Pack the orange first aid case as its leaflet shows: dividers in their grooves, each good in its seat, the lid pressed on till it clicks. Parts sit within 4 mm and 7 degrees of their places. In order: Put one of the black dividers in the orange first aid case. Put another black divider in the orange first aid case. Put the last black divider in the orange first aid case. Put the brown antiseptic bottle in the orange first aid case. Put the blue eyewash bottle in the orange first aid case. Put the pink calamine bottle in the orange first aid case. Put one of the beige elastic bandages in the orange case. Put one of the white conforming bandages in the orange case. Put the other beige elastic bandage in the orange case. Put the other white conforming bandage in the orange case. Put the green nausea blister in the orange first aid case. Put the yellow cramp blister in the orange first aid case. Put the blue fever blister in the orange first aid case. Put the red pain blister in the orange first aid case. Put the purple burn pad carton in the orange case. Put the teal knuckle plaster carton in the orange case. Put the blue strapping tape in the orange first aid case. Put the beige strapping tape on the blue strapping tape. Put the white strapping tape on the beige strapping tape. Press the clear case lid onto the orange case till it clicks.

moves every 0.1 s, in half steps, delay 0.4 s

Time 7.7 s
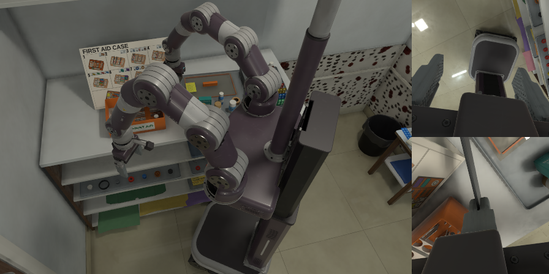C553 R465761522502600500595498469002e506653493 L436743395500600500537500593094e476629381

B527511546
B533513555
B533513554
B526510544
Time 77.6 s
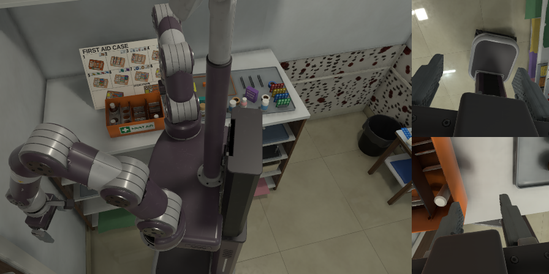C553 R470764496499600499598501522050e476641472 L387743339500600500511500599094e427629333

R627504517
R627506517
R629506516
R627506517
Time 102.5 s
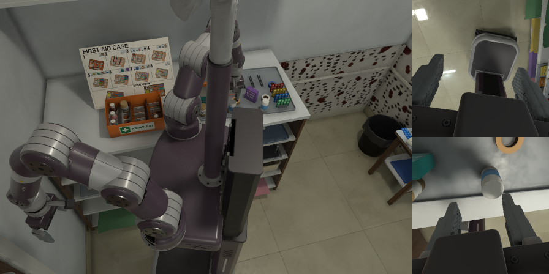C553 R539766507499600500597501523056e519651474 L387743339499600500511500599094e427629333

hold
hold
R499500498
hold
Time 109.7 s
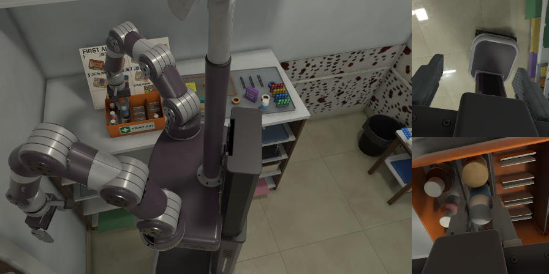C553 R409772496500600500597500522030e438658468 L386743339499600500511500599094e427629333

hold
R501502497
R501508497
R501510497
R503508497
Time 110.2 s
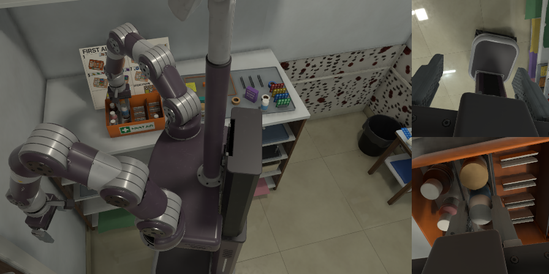C553 R409774496499600501597500522030e438659468 L387743339499600500511500599094e427629333

R504508498
R502510499
R502510499500500500500
R501506497
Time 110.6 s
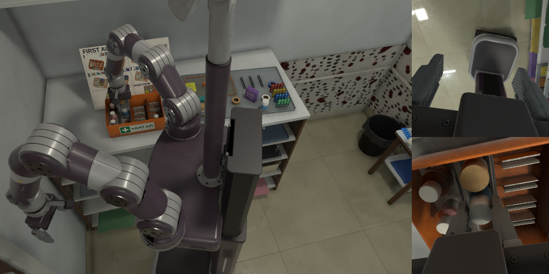C553 R409775496500600500597500522030e437661468 L386743339500600500511500599094e427629333

R501502497
hold
hold
R502498499500500500510
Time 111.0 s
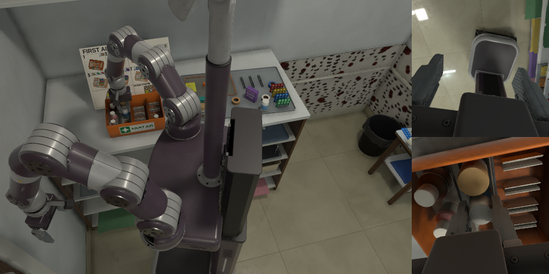C553 R409778496500600500597500522030e437663469 L387743339499600500511500599094e427629333

hold
hold
R501498497
hold
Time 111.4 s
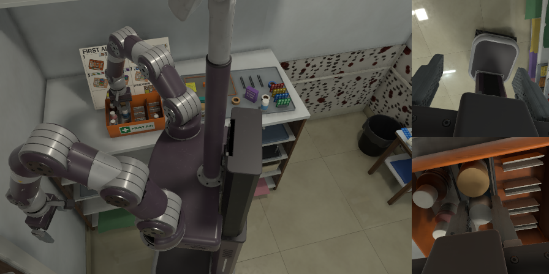C553 R409778496500600500597500522030e437663469 L387743339499600500511500599094e427629333

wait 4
R504496498
hold
hold
R502484499
R502468499
R501452497
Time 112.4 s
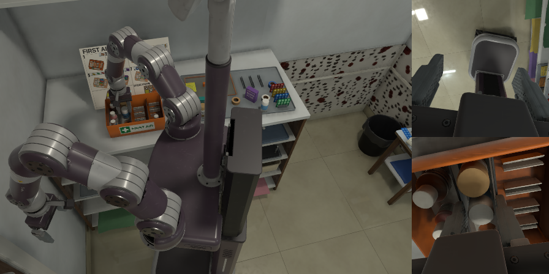C553 R409778496500600500597500522040e437663469 L386743339500600500511500599094e427629333

R501444493500500500516
R496446471500496500500
R491454443499490498500
R486472412499486498500
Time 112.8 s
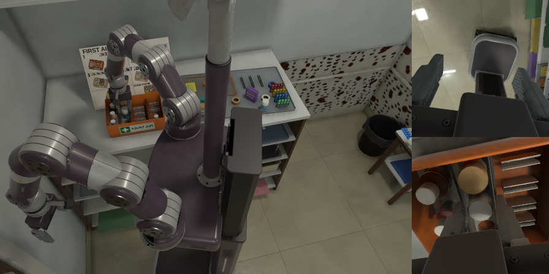C553 R409776496500600500597500522040e437660468 L386743339500600500511500599094e427629333

R483490390498484501500
R484502381498482501500
R484506381497480499500
R484510392497482499500
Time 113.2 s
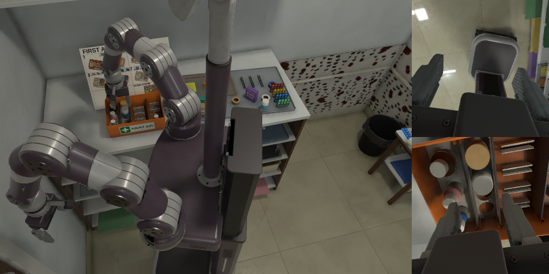C553 R408764490500600501597500526056e439651463 L387743339500600500511500599094e427629333

R486514406498484501500
R491512428498488501500
R494508450498492501500
R499504477
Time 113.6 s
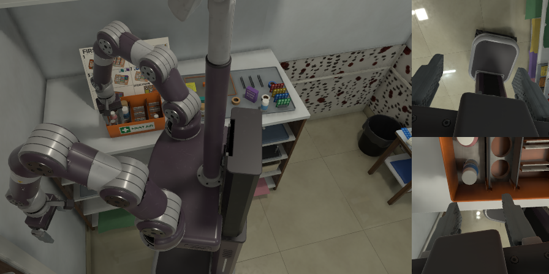C553 R404764466500600500592500538056e434646449 L386743339500600500511500599094e427629333

hold
R502500499
hold
hold
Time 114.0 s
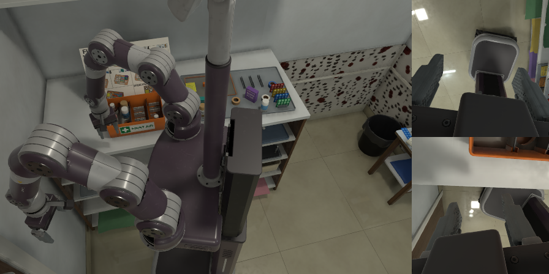C553 R402767450500600500589500546056e431647440 L386743339500600500511500599094e427629333

hold
B498499499
B492495496
B483488491
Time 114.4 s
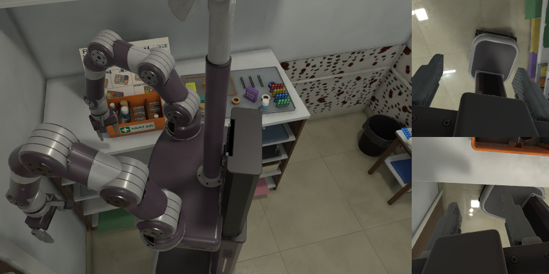C553 R402767449500600500588500547056e430647440 L386743339499600500511500599094e427629333

R507496501500500500500 B473482485
B465478481
B458474478
B452469475
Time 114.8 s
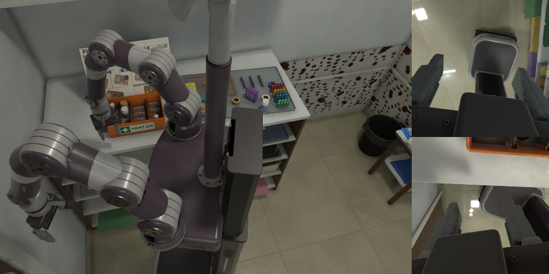C553 R404767451500600500589500546056e432647441 L388743340500600500512500599094e428629334

B448467472
B444465470
B444465470
B443464470
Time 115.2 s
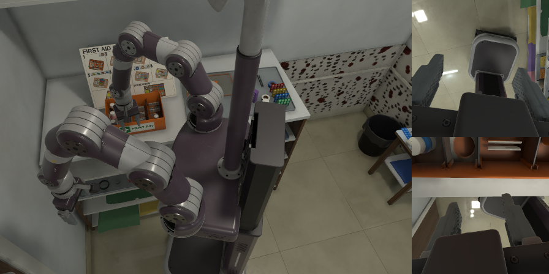C553 R427767464500600500591500541056e452647451 L404743355499600500518500598094e442629345

B446466472
B449468474
B454471475
B462476479
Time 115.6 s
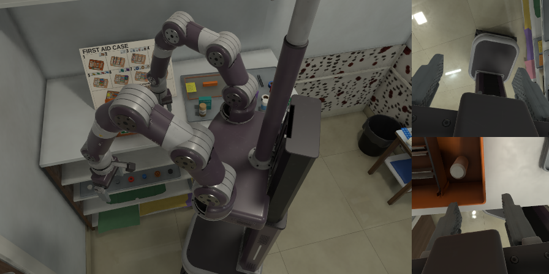C553 R457767480500600500594500533056e484647466 L426743373500600500526500597094e465629362

B469480483
B477485488
R497500497 B486491493
hold
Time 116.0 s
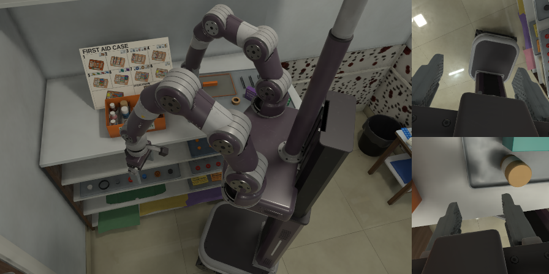C553 R490767494500600499597500526056e515647478 L450743390499600500533500594094e488629376

hold
hold
hold
hold
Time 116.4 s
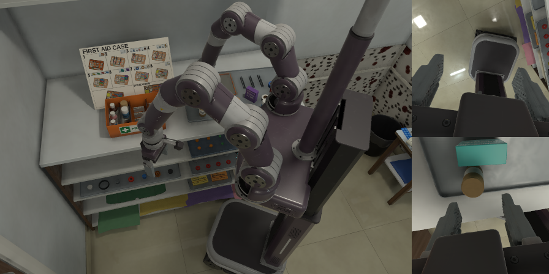C553 R506767500500600499598500522056e530647483 L463742397499600500537500593094e499629381

hold
hold
hold
R494506507
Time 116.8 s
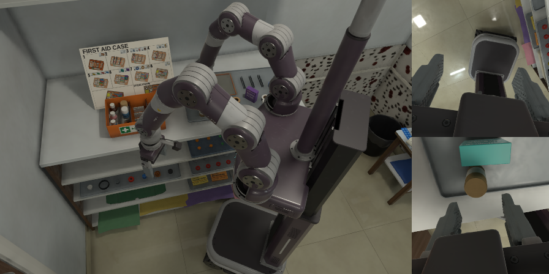C553 R505767499500600500598500522056e530647483 L461743397500600500537500593094e499629381

R488516514
R489524516
R494530511
R498532505501498502500
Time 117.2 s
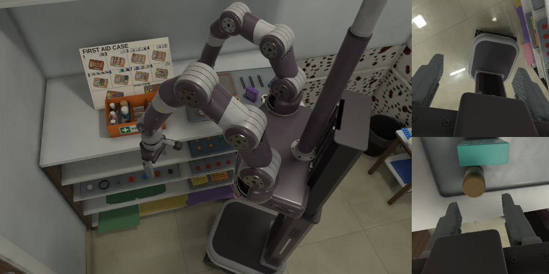C553 R505767500500600500598500522056e530647483 L462743397500600500537500593094e499629381

R500530500
R502524499
R504516498
R502508499
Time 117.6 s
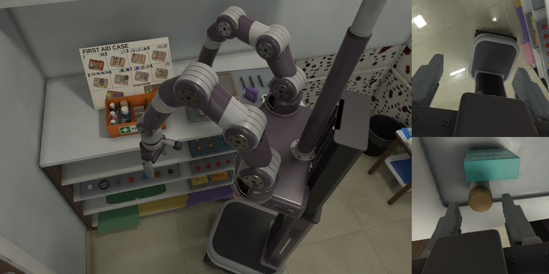C553 R503773503500600499598500522056e528653485 L462743397499600500537500593094e499629381

hold
R501498497
R501498497500500500466
hold
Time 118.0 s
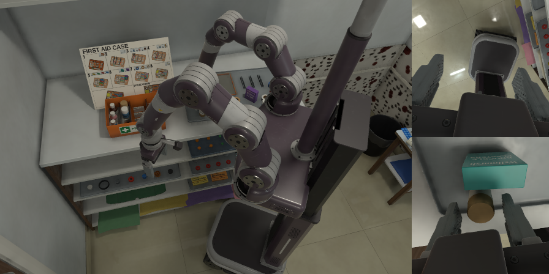C553 R503778503500600500597500523056e526657487 L462743397499600500537500593094e499629381

R502498499
hold
hold
hold
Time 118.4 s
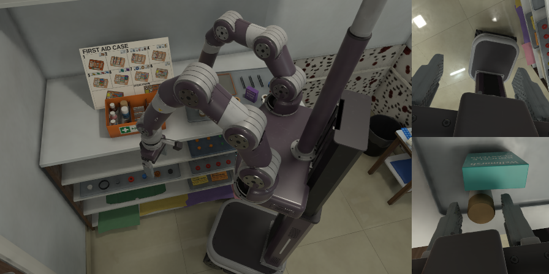C553 R503778503500600500597500523054e526658487 L462743397499600500537500593094e499629381

R502476499
R502450499
R502432499
R501424497
R499422498
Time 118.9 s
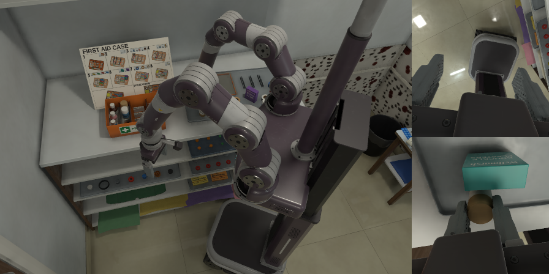C553 R503778503500600499597500523032e526658487 L462743397500600500537500593094e499629381

R496422500
R471434497
R436450493
R402476490
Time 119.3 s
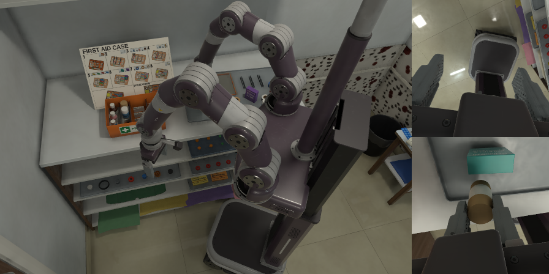C553 R503763503499600500597501523032e530647484 L462743397500600500537500593094e499629381

R382496488
R383510487501500502500
R397516488
R424514491
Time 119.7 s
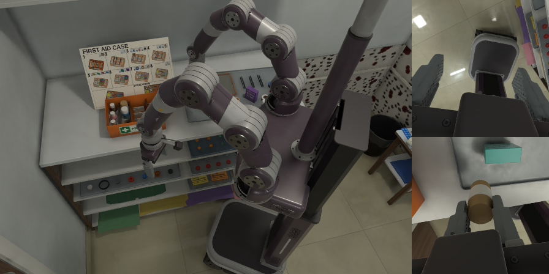C553 R493751502500600500597500523032e532640479 L462743397499600500537500593094e499629381

R451510493
R477506497
hold
hold
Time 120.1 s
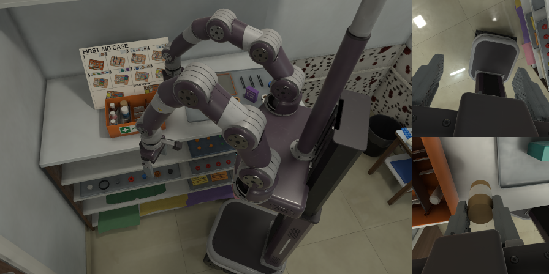C553 R472753500501600500597499522032e519650477 L461743397499600500537500593094e499629381

hold
hold
B501500500
B506504500
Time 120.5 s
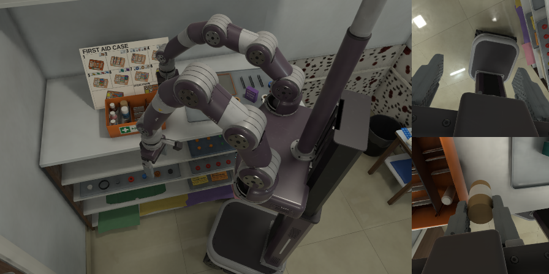C553 R465754499500600500597500523032e516655477 L462743397499600500537500593094e499629381

B516511500
B527519500
B537526500
B545532501
R494500496 B549534501
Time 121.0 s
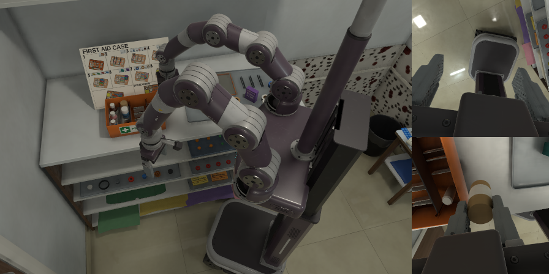C553 R464754499499600500597501523032e515655477 L461743397499600500537500593094e498629381

B551535501
B548534500
B544531500
B538527500
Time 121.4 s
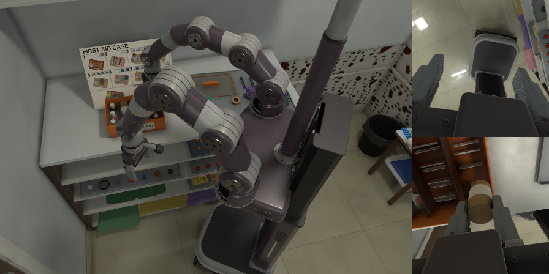C553 R446754494500600500597500523032e497655472 L443743393499600500537500593094e480629377

B530521501
B519513500
hold
hold
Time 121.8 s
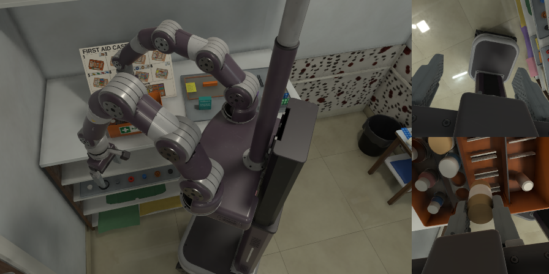C553 R421755488500600500597500523032e472655466 L418743386500600500537500593094e456629371

hold
hold
hold
hold
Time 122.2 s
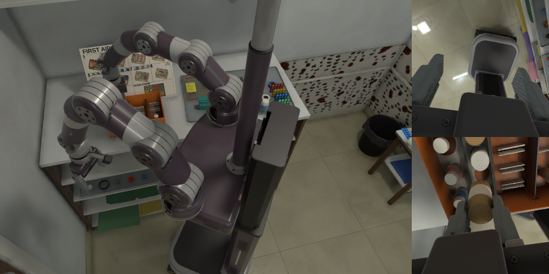C553 R410755485500600500597500523032e462655464 L407743383500600500537500593094e446629368

hold
hold
R506498499
R506506498499500503500
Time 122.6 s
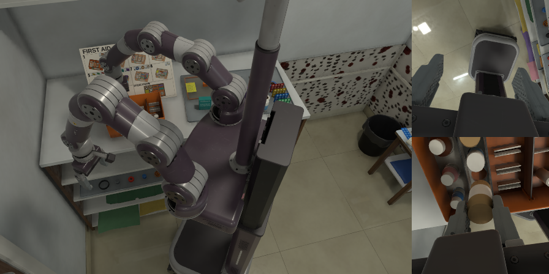C553 R412754486500600500597501523032e462655464 L409743384499600500537500593094e446629368

R506516498
R504534498
R502550499
R502560499501500502500
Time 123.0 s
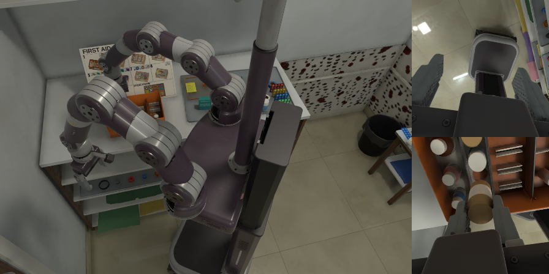C553 R411754486500600500597500523032e462655464 L408743384499600500537500593094e446629368

R504558498
R504548498
R504532498
R502516499
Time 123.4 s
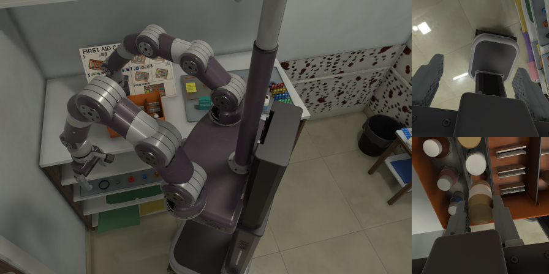C553 R412762486499600499597501523032e461660465 L408743384500600500537500593094e446629368

hold
hold
hold
R501498497
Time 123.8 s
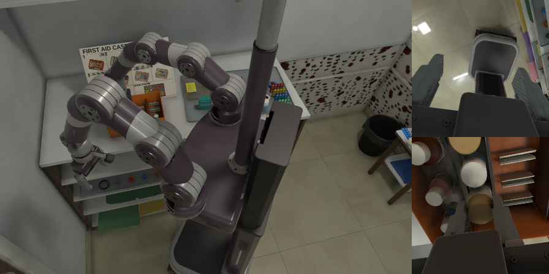C553 R412772486499600499597501523032e458667466 L408743384499600500537500593094e446629368

R499500498500502500500
R499504498
R501508497
R502508499
R502508499
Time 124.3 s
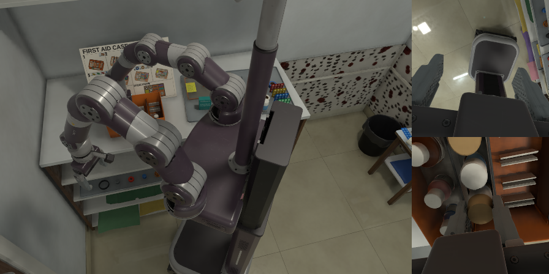C553 R412773486498600500597502523032e458668466 L408743384500600500537500593094e446629368

R502510499
R502510499
R502510499
R502506499
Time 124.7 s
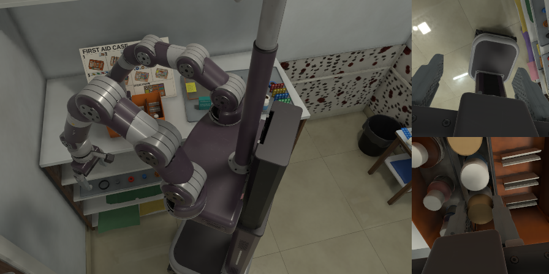C553 R411775485498600500598502522032e458669466 L408743384500600500537500593094e446629368

hold
hold
R502498499500500500510
R502498499500500500508
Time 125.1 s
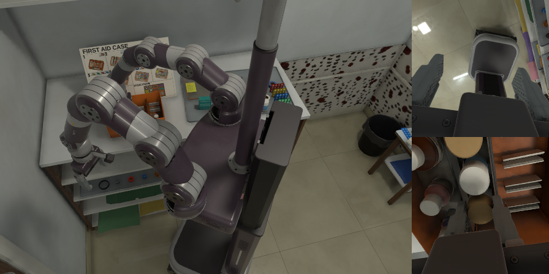C553 R411777485498600500598502522032e457671466 L408743384500600500537500593094e446629368

hold
hold
hold
hold
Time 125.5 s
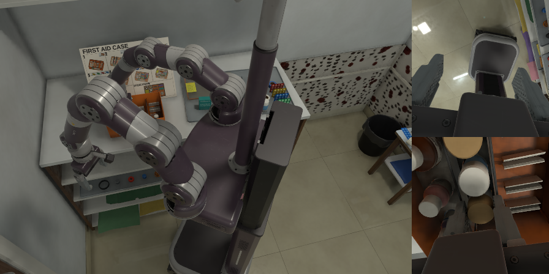C553 R411778485498600500598502522043e457672466 L408743384499600500537500593094e446629368

R502484499
R502468499
R502452499
R506444499500500500516
R529446507
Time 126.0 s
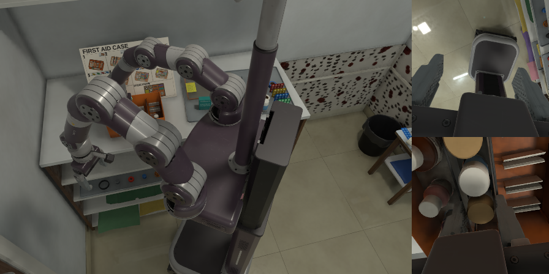C553 R411778485498600500598502522040e457672466 L408743384500600500537500593094e446629368

R557454517
R588470527
R611488535
R623498538
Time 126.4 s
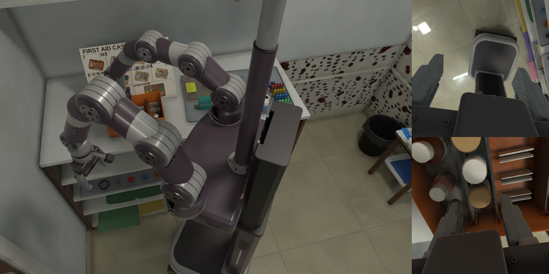C553 R412768486498600500598502522056e459664466 L408743384500600500537500593094e446629368

R625500538499500498500
R624498536
R624498536
R624500536
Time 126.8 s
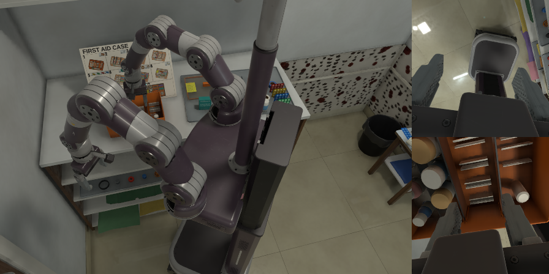C553 R432763492497600500598503522056e469652469 L408743384500600500537500593094e446629368

R624500536
R622500535
R623500534
R625500533
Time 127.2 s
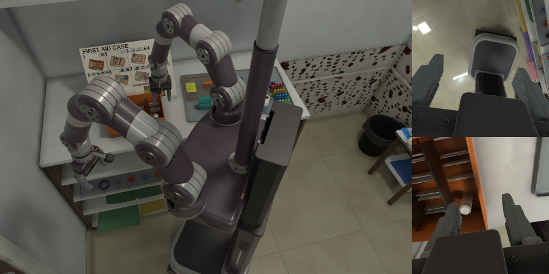C553 R458763501497600499597503522056e482646476 L408743384500600500537500593094e446629368

R626500531
R627500528
R628500525
R625500518
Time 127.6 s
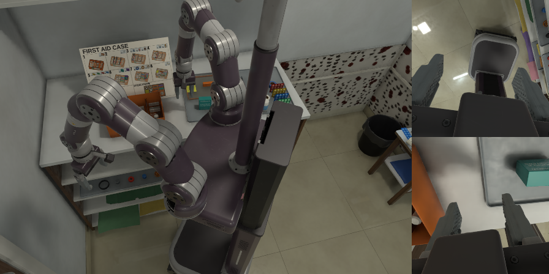C553 R484763509497600499597503522056e497643484 L408743384500600500537500593094e446629368

R627502511
R629504501
R630504494
R629506486
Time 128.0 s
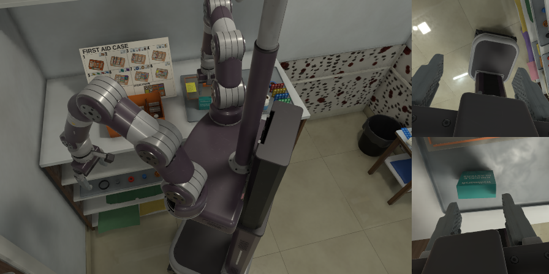C553 R511764515498600499597503522056e515642489 L408743384500600500537500593094e446629368

R627506482
R628506480
R626506479
R619506477
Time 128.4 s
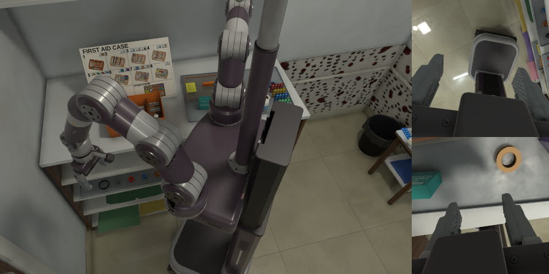C553 R539765515498600500598502522056e533643490 L408743384500600500537500593094e445629368

R609504479
R583502486
R554502490
R525502493
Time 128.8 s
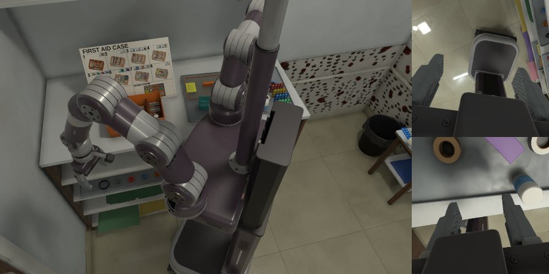C553 R565766512498600500598502522056e551645487 L408743384500600500537500593094e445629368

hold
R501498497
hold
R500500500
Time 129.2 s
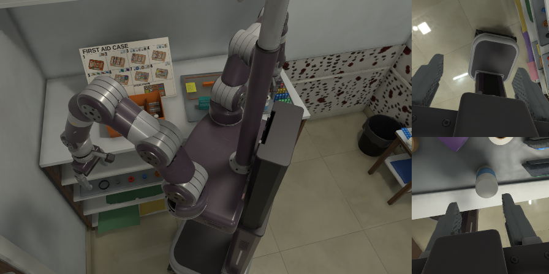C553 R580767509499600500598501522056e562648484 L408743384499600500537500593094e445629368

R503508507
R506516515
R506526515501500497500 L499500498
R504532509
